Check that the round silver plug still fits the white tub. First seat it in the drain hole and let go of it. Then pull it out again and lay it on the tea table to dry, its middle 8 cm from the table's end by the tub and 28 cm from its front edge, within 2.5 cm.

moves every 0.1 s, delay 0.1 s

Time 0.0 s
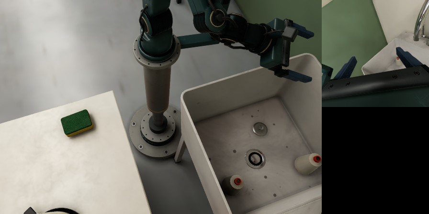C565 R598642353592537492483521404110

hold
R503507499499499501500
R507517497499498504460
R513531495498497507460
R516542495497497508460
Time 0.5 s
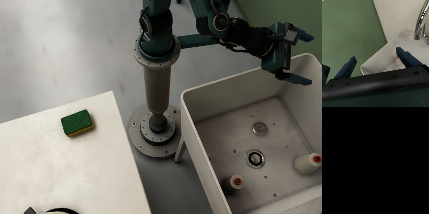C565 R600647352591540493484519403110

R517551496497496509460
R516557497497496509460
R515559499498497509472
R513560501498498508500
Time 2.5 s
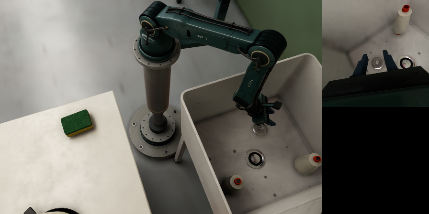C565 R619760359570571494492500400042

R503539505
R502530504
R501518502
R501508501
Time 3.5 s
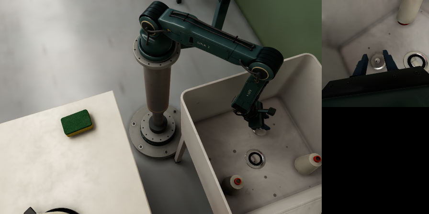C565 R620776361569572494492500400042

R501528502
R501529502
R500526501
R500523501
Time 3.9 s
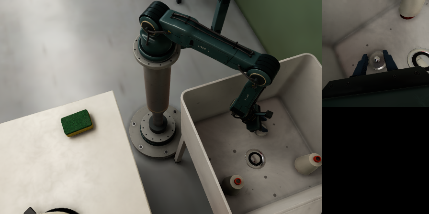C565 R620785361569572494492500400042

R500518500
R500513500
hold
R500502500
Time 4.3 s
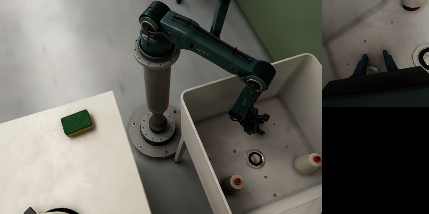C565 R620793362569572494492500400042

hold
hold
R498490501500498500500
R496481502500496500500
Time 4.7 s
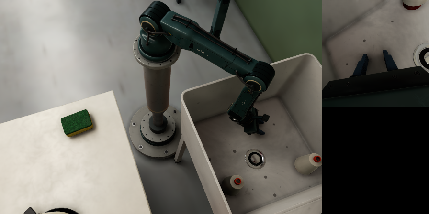C565 R621794362569572494492500400042

R492478504500492500500
R488484506500488500500
R486489505500485500500
R487493504500484500500
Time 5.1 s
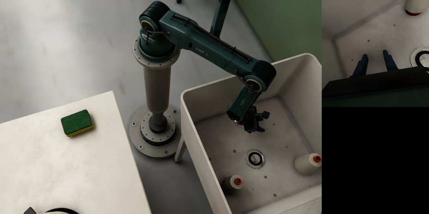C565 R618787363569572501501500400042

R487496504500484500500
R486499506500485500500
R484500510500486500500
R482501514501486500500
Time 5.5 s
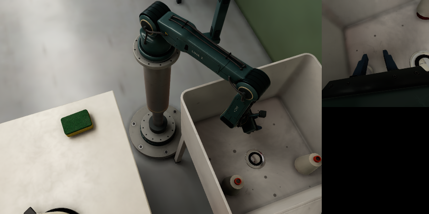C565 R612785365568572515522499403042

R482505517501487500500
R484510517500489500500
R487516515500493500500
R492518510500496500500
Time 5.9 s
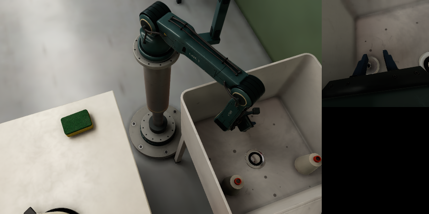C565 R606787371564572527539500408042

R496517505
R497516502
R497517502499499502500
R497517502
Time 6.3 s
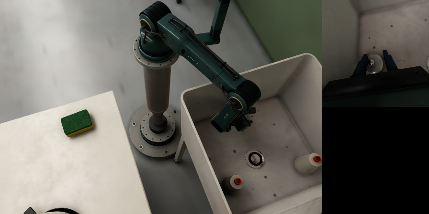C565 R604789373565570530542501409042

hold
hold
hold
R497498500499498500500
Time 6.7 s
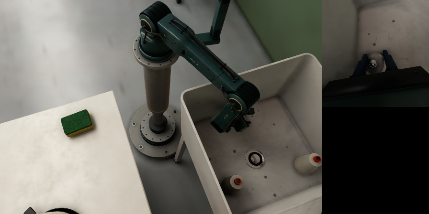C565 R603794374563572530543500410042

R493497501500496500500
R491498501500495500500
R491499501500495500500
R493501501500496500500
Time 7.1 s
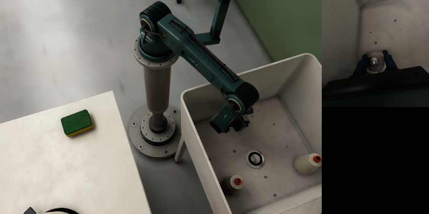C565 R601793374561572532546500411042

R494502500500497500500
R496502500500498500500
hold
hold
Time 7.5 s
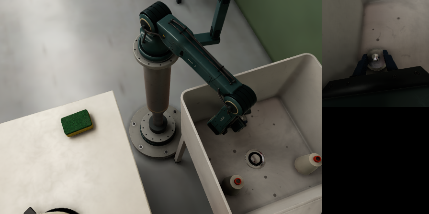C565 R599793375560572535550500414042

hold
R500500500500500500460
R500500500500500500460
R500500500500500500460
hold
R500500500500500500468
hold
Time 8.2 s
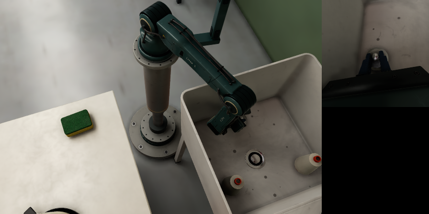C565 R599793375560572535550500414019

R501495499
R501486497500501500500
R503478490500505500500
R505475480500511500500
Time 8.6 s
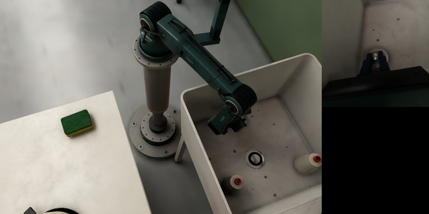C565 R599791374560572535550500413019

R508478471500516500500
R509486466500519500500
R509493465500520500500
R509497466500521499500
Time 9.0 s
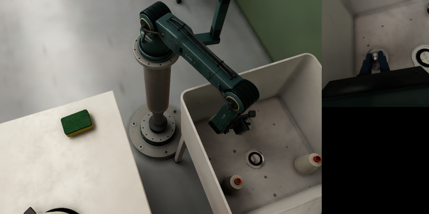C565 R601783364565572523533500406019

R508498468500521499500
R507499470500521500500
R506499471500521500500
R505500472500520500500
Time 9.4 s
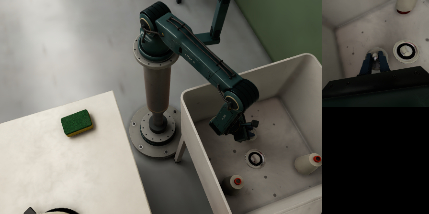C565 R604782352570572504505500400019

R505501472499520501500
R505502473499520501500
R505502473500521500500
R504503473500520500500
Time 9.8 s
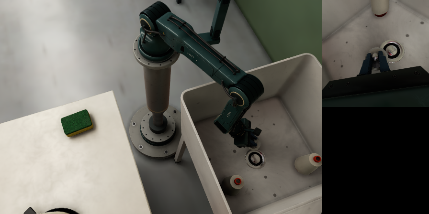C565 R606783341568572485478500402019

R504505475500518500500
R503508478499516500500
R502512483500513500500
R501515488500509500500
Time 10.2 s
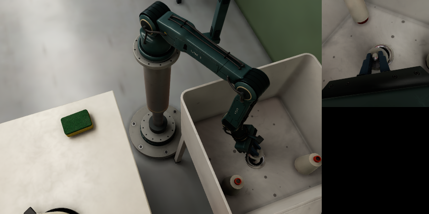C565 R608785331562572469455500411019

R501514494500505500500
R500508498
hold
hold
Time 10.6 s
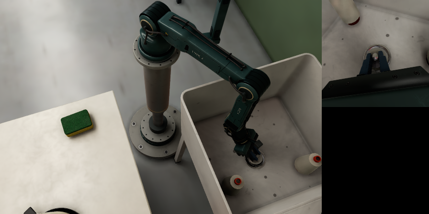C565 R608789327559572463448500415019

R502503499
R504506498
R506507497
R505507498
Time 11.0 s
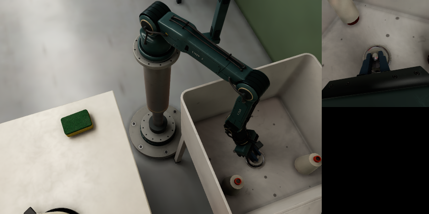C565 R609791327559572463448500415019

R503508499
R501510500
R500511500
R500512500
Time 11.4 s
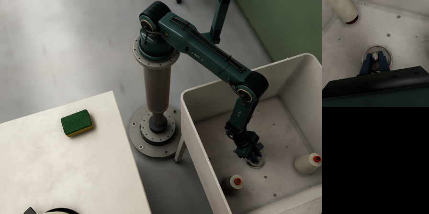C565 R610793326560571463448500415019

R499516500
R499520501
hold
hold
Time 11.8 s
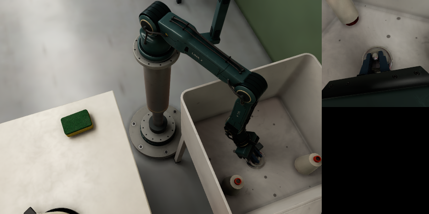C565 R611793326561569462448500415019

R498512502
R499504501502500504523
R499502501
R499502501502500503500
hold
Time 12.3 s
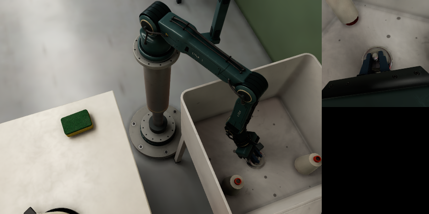C565 R611793326560571462448499415019

hold
hold
R500498499
R500490499
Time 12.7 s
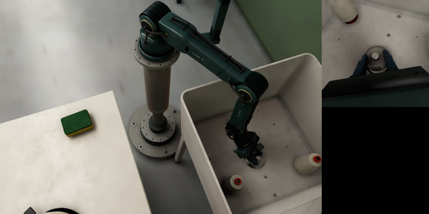C565 R611794326559572464448500415042

R500481500
R500477500
R500479500
R499487500
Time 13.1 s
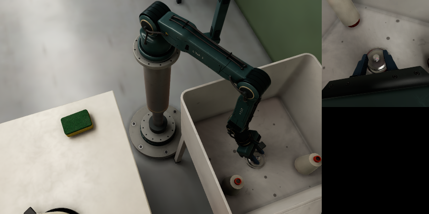C565 R611788326559572463448500415042

hold
R500499500
hold
hold
R501508500
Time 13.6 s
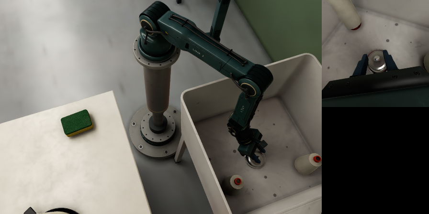C565 R610785326559572464448500415042

R501515499
R501518500
R500517500
R500514500
